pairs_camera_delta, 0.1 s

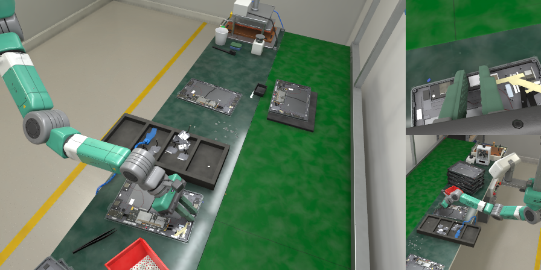R -34 235 871, 63 68 37, -31 66 -69, 16. Base. Camera 807, 8 -70 -71

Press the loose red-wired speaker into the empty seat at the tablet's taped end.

position x=+0 y=-3 z=-2 rotation rx=+0.6 ry=-0.6 rz=+0.7 grip=+40 | base forward=+0 left=+0 turn_left=+0.0
